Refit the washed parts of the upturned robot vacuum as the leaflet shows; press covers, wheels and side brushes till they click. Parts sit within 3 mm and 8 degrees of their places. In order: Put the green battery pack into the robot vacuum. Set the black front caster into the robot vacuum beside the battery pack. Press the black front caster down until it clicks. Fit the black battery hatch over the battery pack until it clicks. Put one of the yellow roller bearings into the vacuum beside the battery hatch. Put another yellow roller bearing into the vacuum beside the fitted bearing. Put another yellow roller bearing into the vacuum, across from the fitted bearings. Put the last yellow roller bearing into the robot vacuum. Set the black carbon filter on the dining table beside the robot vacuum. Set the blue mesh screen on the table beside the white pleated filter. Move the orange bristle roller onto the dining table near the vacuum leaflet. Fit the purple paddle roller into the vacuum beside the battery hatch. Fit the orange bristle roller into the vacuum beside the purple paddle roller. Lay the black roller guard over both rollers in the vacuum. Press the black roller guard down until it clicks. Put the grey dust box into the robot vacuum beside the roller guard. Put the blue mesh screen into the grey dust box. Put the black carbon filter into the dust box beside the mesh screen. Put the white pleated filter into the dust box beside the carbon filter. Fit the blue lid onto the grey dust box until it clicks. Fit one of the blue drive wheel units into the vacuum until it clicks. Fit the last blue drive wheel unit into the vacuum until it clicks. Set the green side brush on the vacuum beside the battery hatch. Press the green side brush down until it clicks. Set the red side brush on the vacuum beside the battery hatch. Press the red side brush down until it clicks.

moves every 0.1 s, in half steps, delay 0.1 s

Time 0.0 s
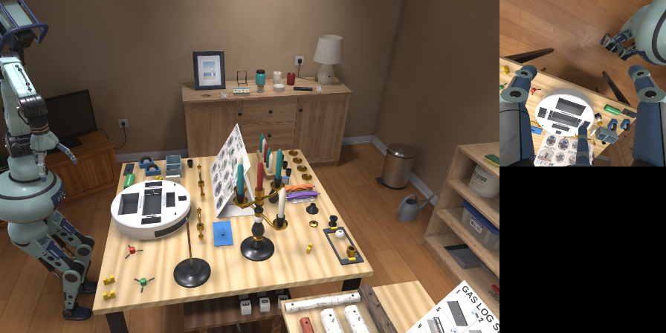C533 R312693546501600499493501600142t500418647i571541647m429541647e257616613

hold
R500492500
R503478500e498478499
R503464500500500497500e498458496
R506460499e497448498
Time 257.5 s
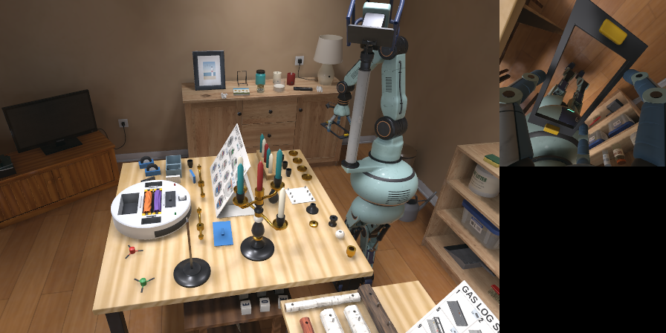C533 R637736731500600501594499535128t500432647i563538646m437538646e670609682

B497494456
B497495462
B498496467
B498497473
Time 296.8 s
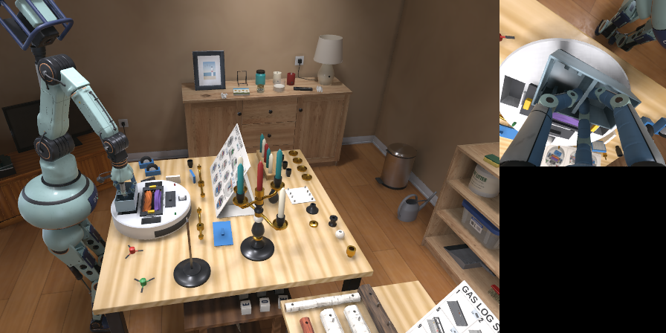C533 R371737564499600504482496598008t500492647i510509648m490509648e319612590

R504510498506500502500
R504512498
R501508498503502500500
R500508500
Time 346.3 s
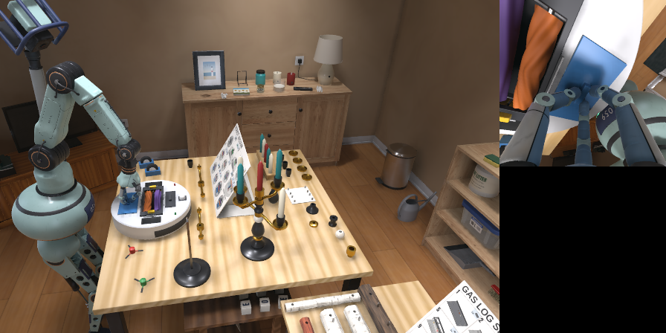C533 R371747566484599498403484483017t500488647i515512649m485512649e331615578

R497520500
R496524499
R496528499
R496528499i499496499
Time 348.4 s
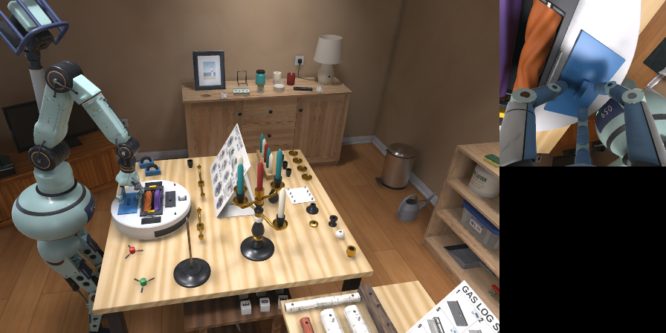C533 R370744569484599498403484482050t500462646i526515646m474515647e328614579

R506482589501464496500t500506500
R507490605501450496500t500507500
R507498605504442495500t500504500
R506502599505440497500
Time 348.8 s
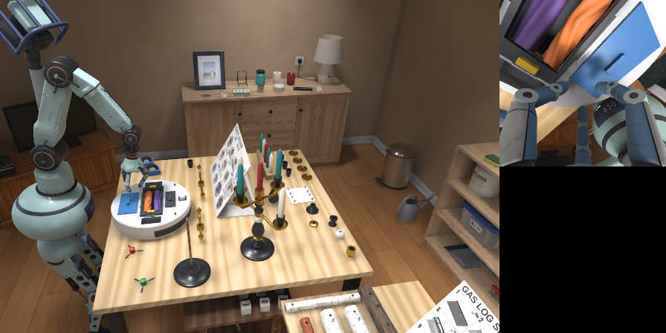C533 R372742590489599493414487450047t500468647i527516647m473515647e324612587

R506502593505438497500
R506502593507436495500
R507504592508436496500
R508504590508436496500
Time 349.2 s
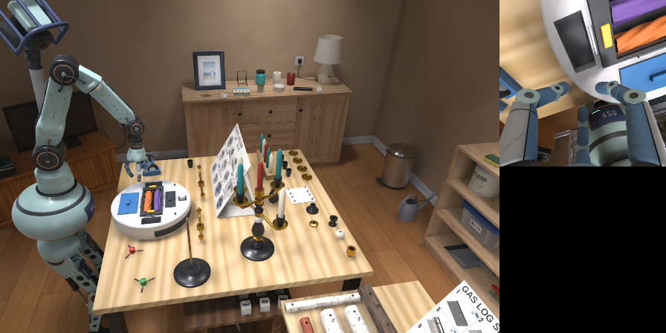C533 R373742611495600492446491416046t500469647i527516647m473515647e324613594

R508504590510436497500
R507502592508438499500
R507504595508438499500
R508506600508440499500
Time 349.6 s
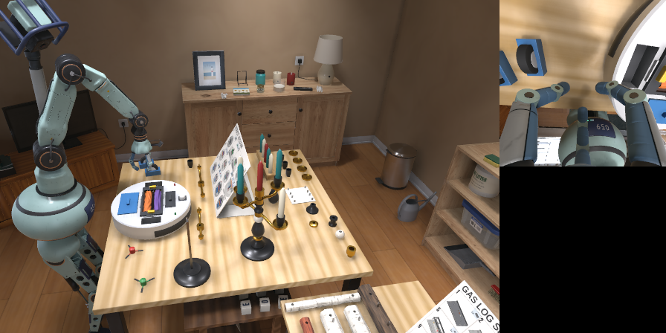C533 R375742631500600496491496401046t500469647i527516647m473515647e326615602

R508510600507444501500
R508514587506454502500
R507518569504466501500
R505520542504482501500
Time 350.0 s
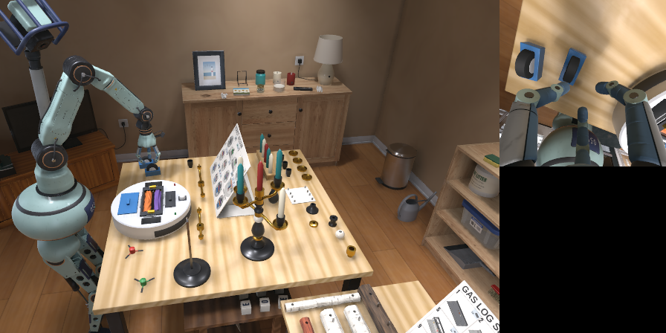C533 R376745650500600499525499403046t500469647i527516647m473515647e331620611

R502518520503494500500
R499510507503498500500
R499504502
hold
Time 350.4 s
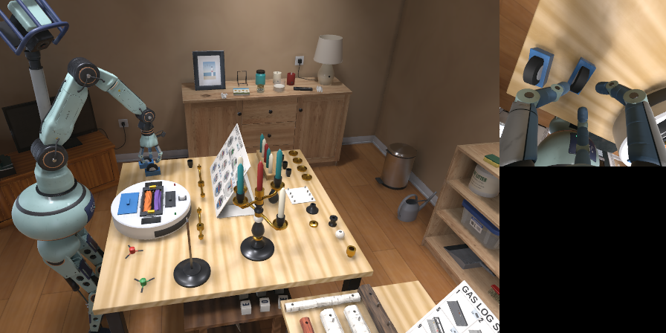C533 R376748653500600500528500404046t500469647i527516647m473515647e332622613

hold
hold
R499516502
R498534503498500499500
R498544503
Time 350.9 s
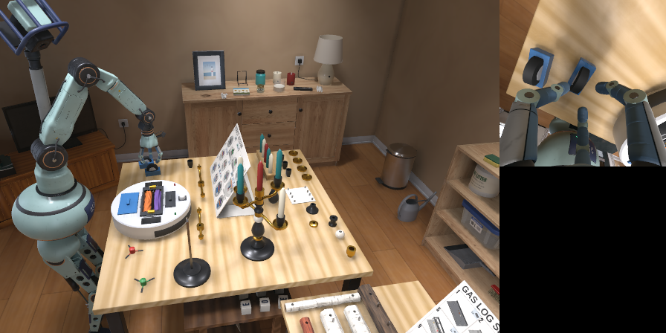C533 R376750653500600500528500404046t500469647i527516647m473515647e334623615

R499544502
R498536499
R498526499
R500512500
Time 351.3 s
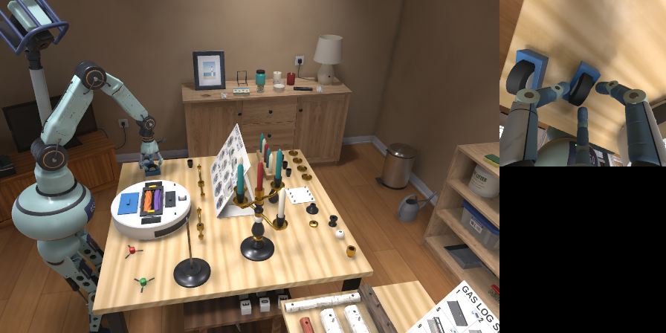C533 R376759653500600500528500404046t500469647i527516647m473516647e337627618

hold
R500500500
hold
Rt500511500i492495500m509495500
Rt500513500i493496502m507496502
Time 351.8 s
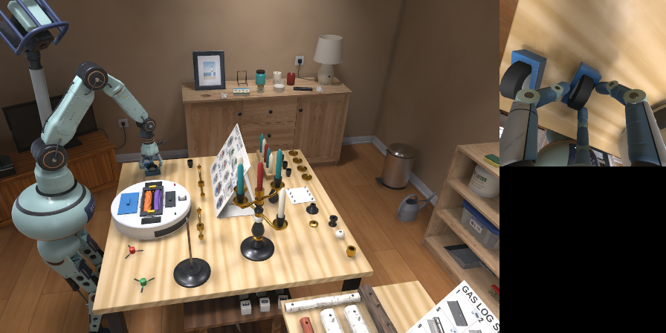C533 R376760653500600500528500404046t500469647i527516647m473515647e338627619

Rt500512500i493496501m507496501
Ri491495499m509495499
Rt500508498i490494498m510494498
Rt500511497i491493498m510493498
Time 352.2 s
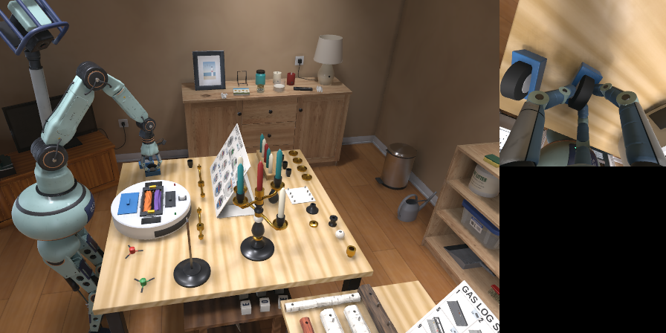C533 R376760653500600500528500404026t500479648i517512648m482512648e338627618

Rt500514495i491491497m510492497
Rt500516494i491489496m510489496
Rt500518492i489486494m511487493
Rt500519490i489485493m510485493
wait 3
R500482500
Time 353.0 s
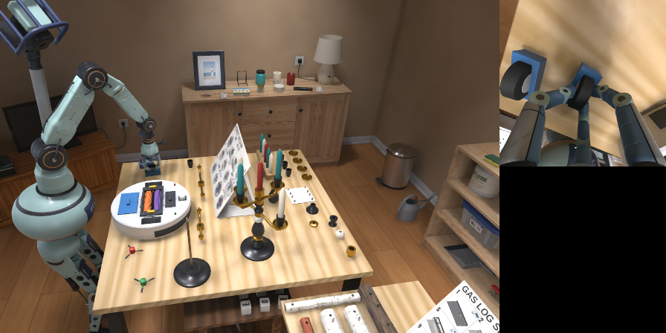C533 R376759653500600500528500404022t500480648i515511649m485510648e338627618

R500458500
R501430498498502499500
R502412491496504499500
R510416465494504498500
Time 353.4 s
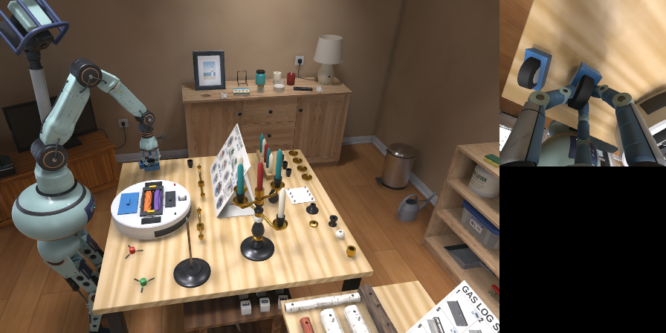C533 R376746652501600498527498404022t500480648i515511649m485510649e331621613

R518434435494504498500
R523458416493506499500
R526478406491506498500
R528490400491506498500
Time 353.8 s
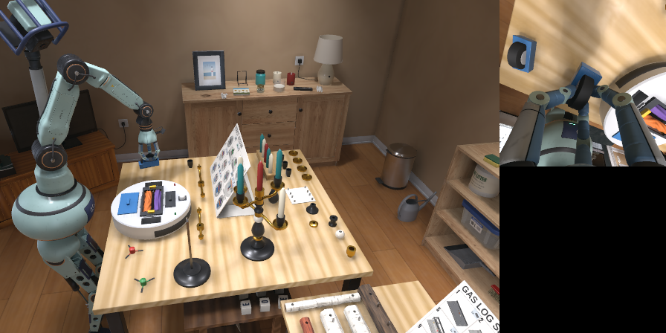C533 R381736635502600494523493403022t500480648i515511649m485510649e326615603

R528494400491506498500
R527498401491506498500
R524500405494504498500
R521504418494504498500
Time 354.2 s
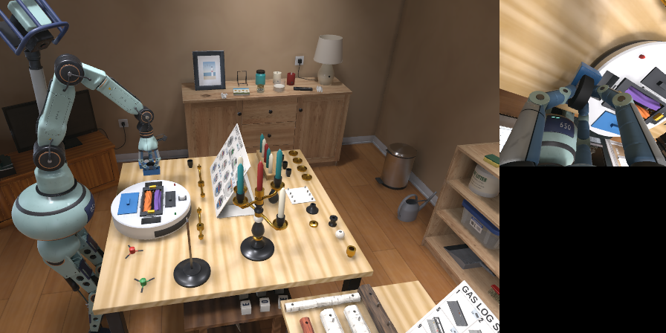C533 R386735613503599489519489402022t500480648i515511649m485510649e326614596

R518506435
R513508457
R507508475
R503506490
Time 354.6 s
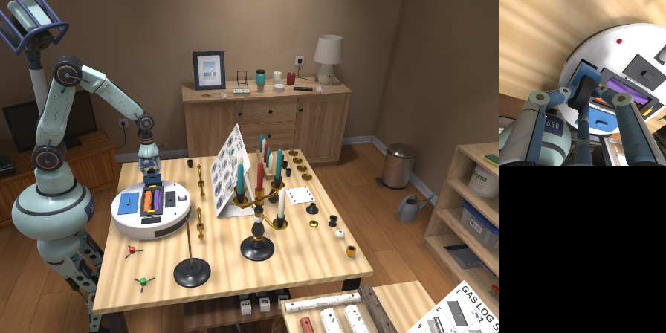C533 R389737603504599487518487402022t500480648i515511649m485510649e328614593

hold
R500500500
hold
hold
R501502498507500501500
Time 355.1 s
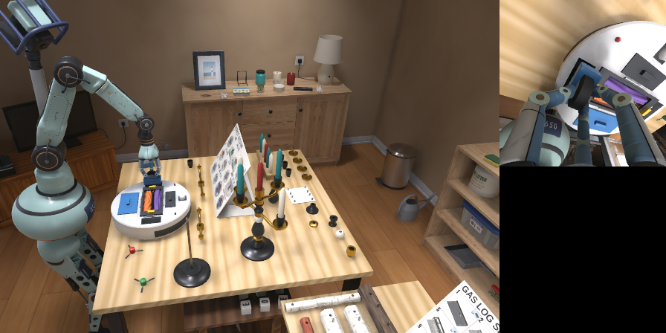C533 R389737603504599487518487403022t500480648i515511649m485510649e328614593

R501504498513500503500
R502502497515500504500
R501502498512500501500
R500502500507498501500
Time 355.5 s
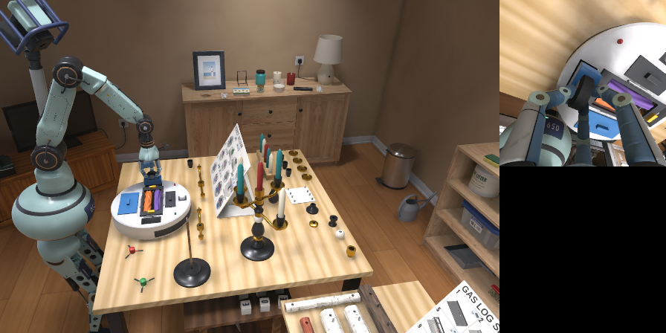C533 R390738602502600496518496402022t500480648i515511649m485510649e329614591

R498500499
hold
hold
hold
R502504501500502503500
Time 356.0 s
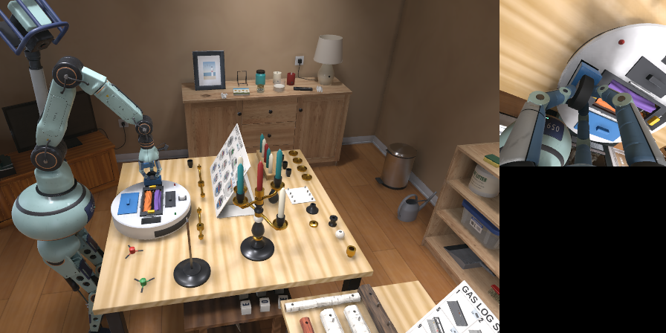C533 R390738602502600498519497402022t500480648i515511649m485510649e329614591

R502510501499504504500
R502512501
R500510500
R500508500
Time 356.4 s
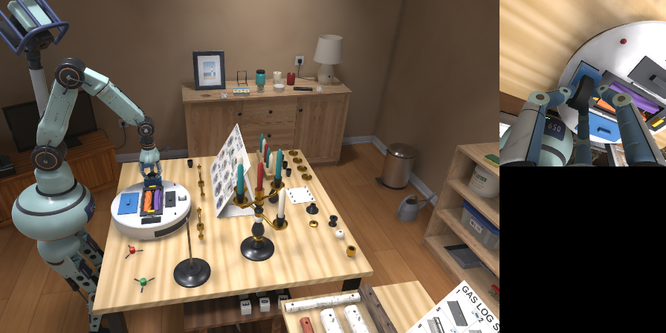C533 R390740603500600497517497402022t500480648i515511649m485510649e331616591

R500506500
hold
hold
R500500500
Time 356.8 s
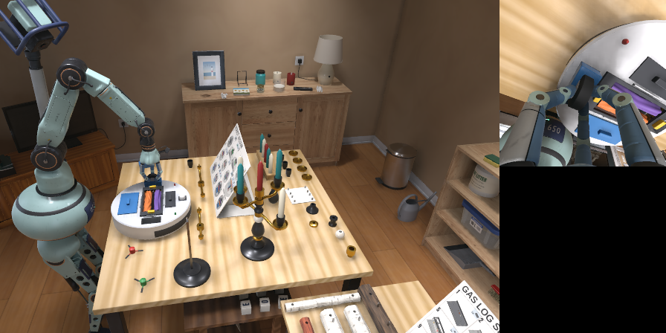C533 R390742602500600497517497402022t500480648i515511649m485510649e332616591

hold
R500502500
R500510500
R500520500
R500524500
R500524500
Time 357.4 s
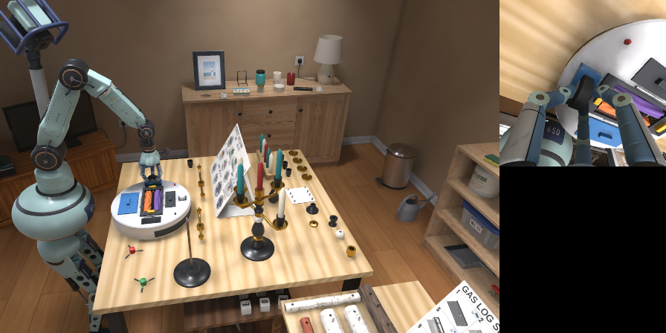C533 R390745602500600497517497402022t500480648i515511649m485510649e335618592

R498522499
R500518500
R500518500t500503499i498496498m502496498
R500522500t500505498i497494496m502495496
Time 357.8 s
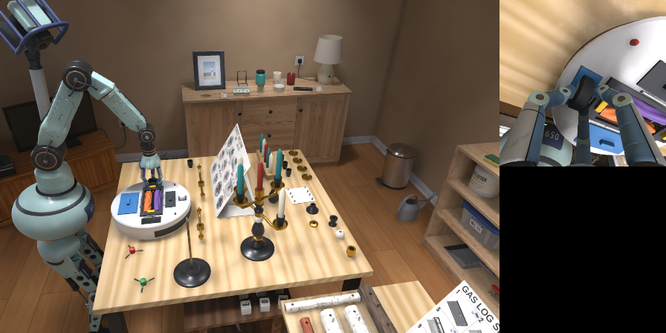C533 R390748602500600497517497402021t500480647i515511648m485510648e337619592

Rt500507497i498492496m502493496
R500514500t500510497m503490495
R500504500t500512497i498491497m504487495
R500496500t500515497i498491497m505484495
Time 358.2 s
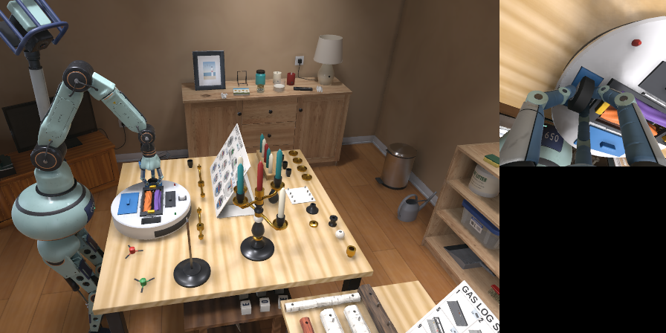C533 R390749603500600498517498401022t500480647i514511646m485511646e337619592

R500490500
R500486500
R500486500
Rt500504496m502496499
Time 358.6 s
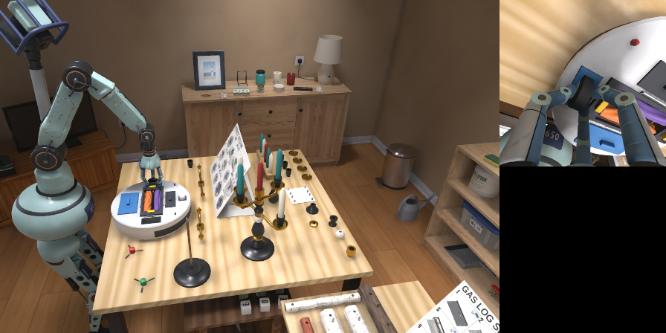C533 R390747602500600498517498402022t500480649i515511646m485510647e336618592

Rt500504495m503494499
Rt500504495m504492498
Rt500492497i506503500m497498499
Rt500491498i507505500m492501499
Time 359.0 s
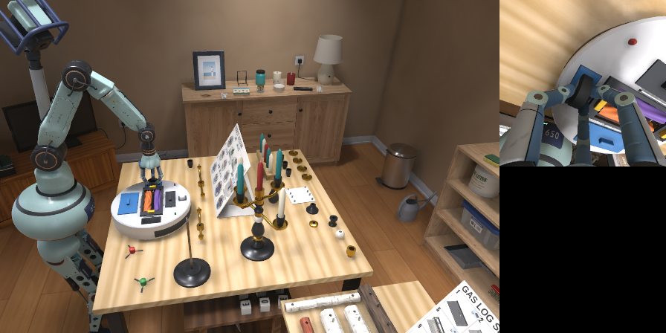C533 R390747602500600497517497402023t500478647i515510646m486510648e335618592

Rt500488499i506505499m492502499
Rt500491502i506505500m492502499
Rt500497503i501501500m493504499
Rt500501502i499499501m495504500
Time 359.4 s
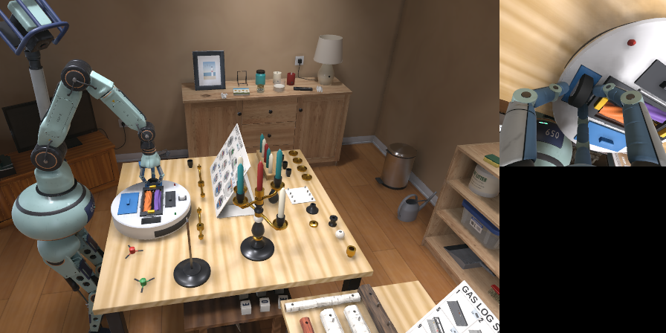C533 R390746603500600497517497402042t500465646i522516646m478513647e335618592

R500502500t500503501i498498501m500502501
Rt500504500i499497501m503499501
Rt500504499i500498500m504497500
hold
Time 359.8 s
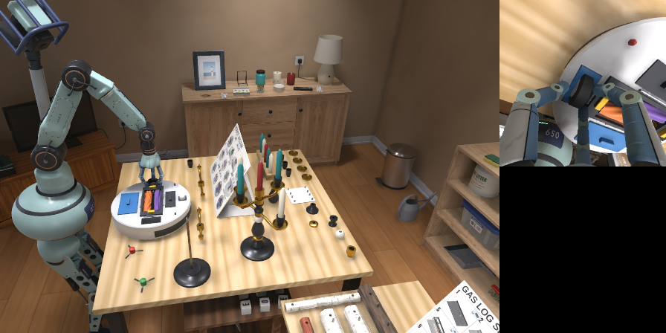C533 R390746603500600497517497402040t500469648i521513647m476515647e335618592

Rt500502499
hold
hold
R500478500t500498500i506503500m495502500
R498456506
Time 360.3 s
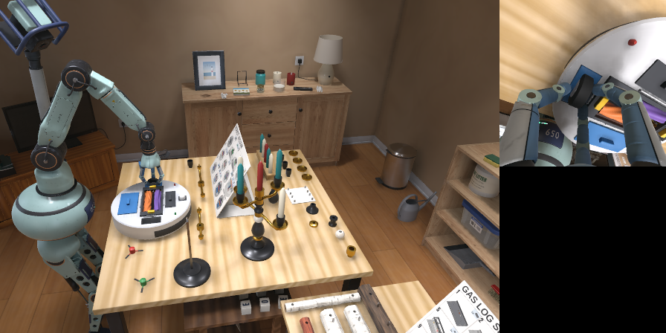C533 R390745603500600497517497401038t500471647i522513647m478513647e334617592

R490440525500498500500i505502500
R480436551500496500500
R472450575502494501500
R467472591502494501500
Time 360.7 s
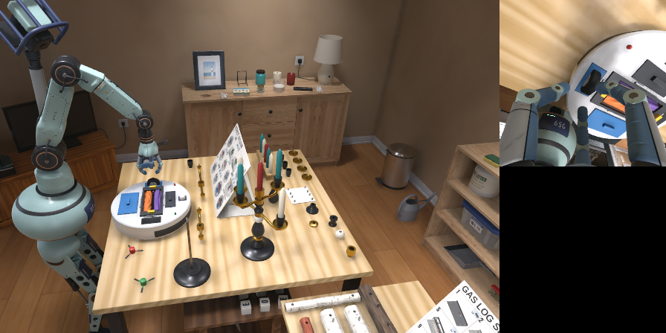C533 R386732613500600498520498402046t500469647i527515647m473515647e324613593

R466488595502492501500
R463496598502492501500
R463502598502492501500
R464502601502490501500
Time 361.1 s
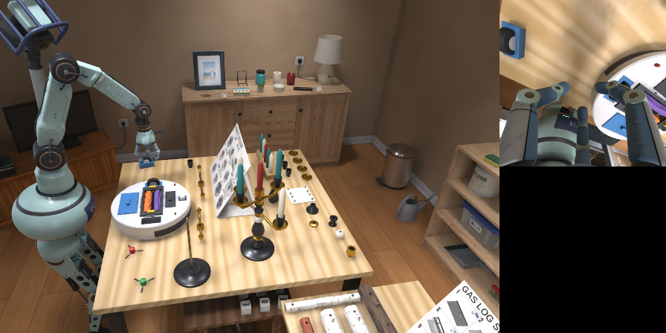C533 R378731634500600498526498403046t500469647i527515647m473515647e322613599

R464502601503492500500
R462502600504492501500
R463506598503490502500
R465514597502492501500
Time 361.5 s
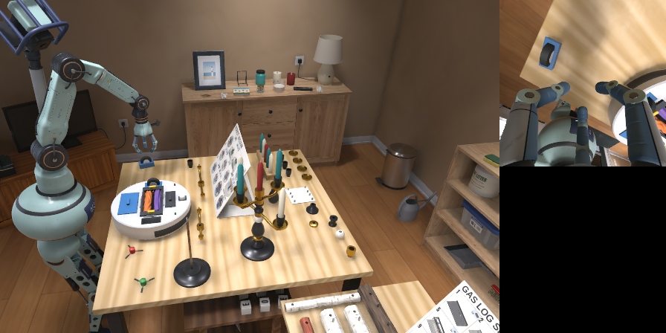C533 R370731656500600499532499405046t500469647i527515647m473515647e322615608

R468534589502494501500
R472552575503494500500
R483562545503494500500
R494562518
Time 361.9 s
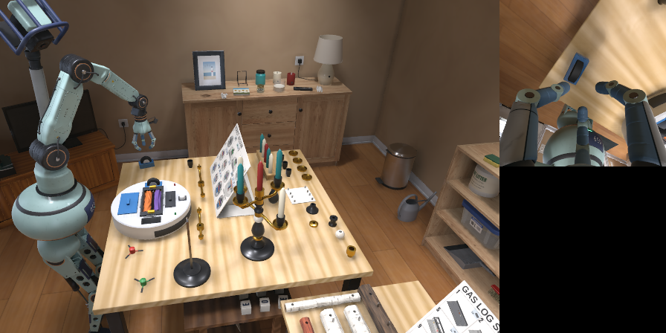C533 R364741671500600499537499407046t500469647i527515647m473515647e325621620

R500548503502498501500
R500530500
R500514500
hold
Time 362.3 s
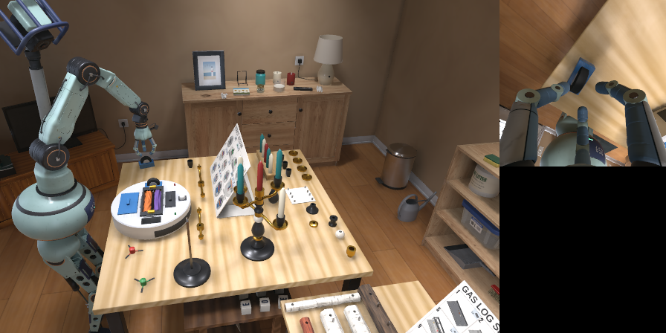C533 R364748672500600499537499407046t500469647i527515647m473515647e328624623

hold
hold
hold
R497516500
R494532501503498500500
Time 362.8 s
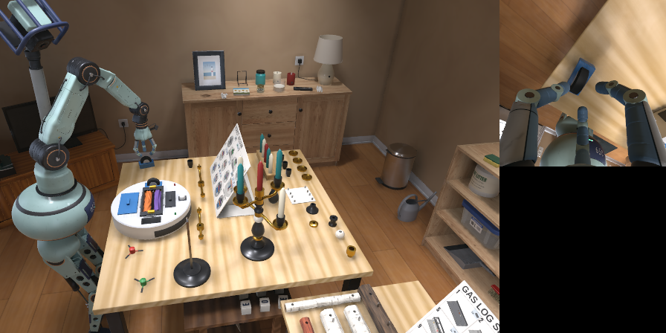C533 R364749672500600499537500407046t500469647i527515647m473515647e328624624

R494542501
R498544499
R500536500
R500522500
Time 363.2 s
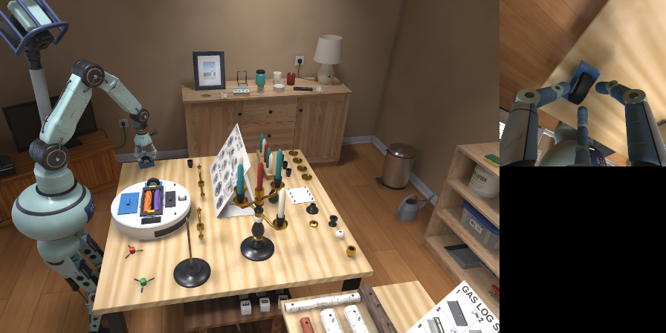C533 R363758672500600500538500408046t500469647i527515647m473515647e331628627

R500510500
hold
hold
hold
Rt500513500i493496501m508496501
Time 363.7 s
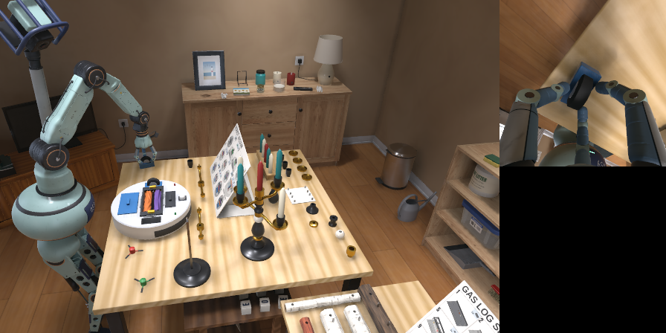C533 R363759672500600501538501408046t500469647i527515647m473515647e332629628

hold
Rt500511500i492496501m508496501
Rt500508499i491495499m509495499
Rt500510498i491494499m510493498
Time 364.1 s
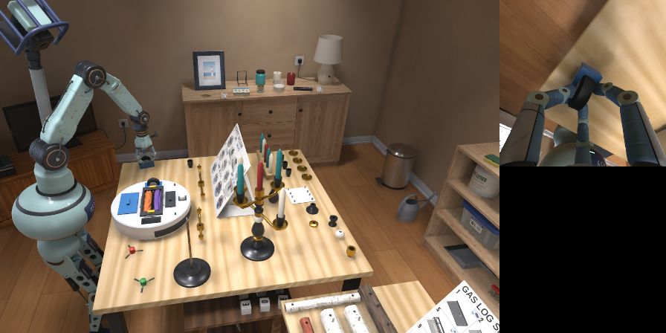C533 R363759672500600501538501408028t500480648i520512648m481512649e332629628

Rt500512496i491493498m510492497
Rt500514494i492492498m508493497
Rt500516492i494493498m506493497
Rt500517490
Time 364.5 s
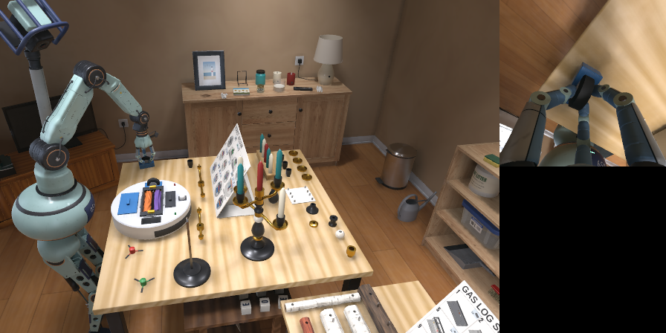C533 R363759672500600501538501408024t500481648i517512649m484512649e332629628

Rt500517489i496493497m504493497
hold
hold
R499482502
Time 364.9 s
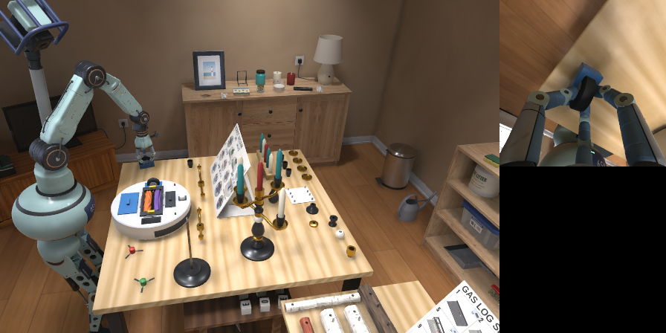C533 R363759672500600500538500408024t500484645i517514649m484514649e332629628

R501460496
R509446469500502500500
R518444435498504499500
R523448416
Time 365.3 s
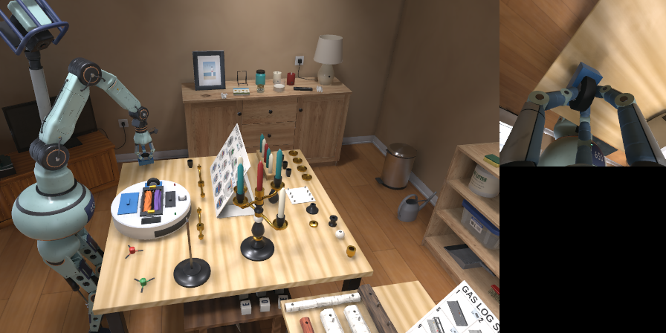C533 R365749665501600500537500407024t500484645i517514649m484515649e328622620

R524456407497504500500
R526462406496504499500
R527462404496504499500
R525464403496504499500
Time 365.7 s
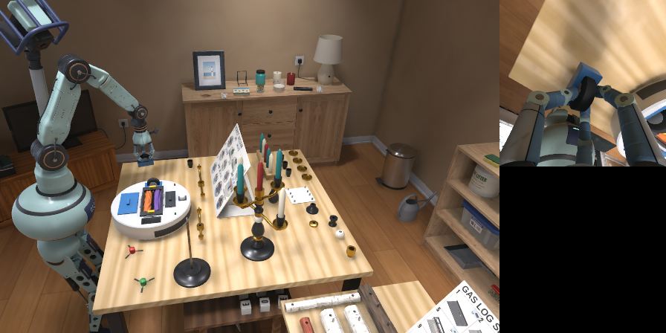C533 R371740645501600499534499406024t500484645i517514649m484515649e324616606

R528464403496504499500
R528466403494504498500
R528468403494506498500
R530470404496506499500
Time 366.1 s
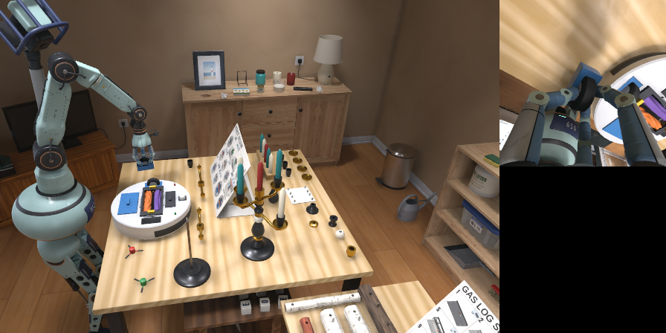C533 R377733623502600496531496405024t500484645i517514649m484515649e319612595

R531470402496506499500
R529476401494506498500
R529482398494504498500
R529488398496504499500
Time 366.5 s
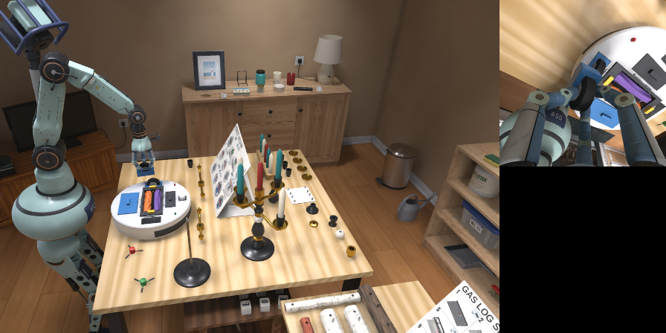C533 R383728602503600494527493404024t500484645i517514649m484515649e317610589

R531492399496506499500
R530500397494506498500
R529504398494504498500
R529508398494504498500
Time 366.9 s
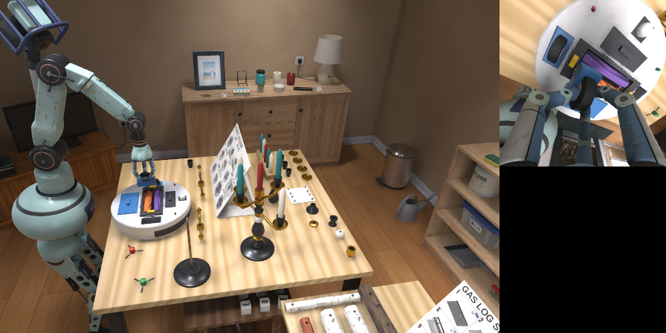C533 R389728579503600491523491403024t500484645i517514649m484515649e320611584

R529510398496504499500
R529510395496504499500
R529510395496504499500
R528512400496504499500
